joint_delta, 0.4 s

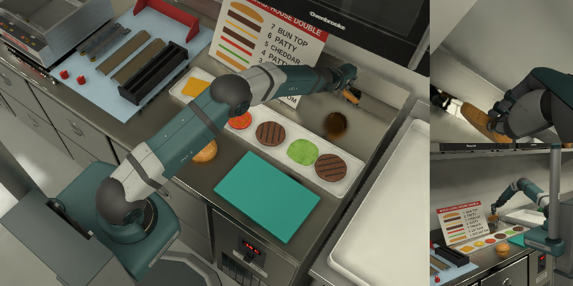R joints 16 61 63 2 0, 835 -201 139, 28 -8 -96, 92 -26 30, 0, tips 15 37 125, 22 51 126, 5 51 126. Torso joints 735. Base. Camera -124 -446 1207, 42 35 -84, 61 -79 -3

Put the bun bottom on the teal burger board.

R500497504498500501t501509497i499494497m500497498 B464500499
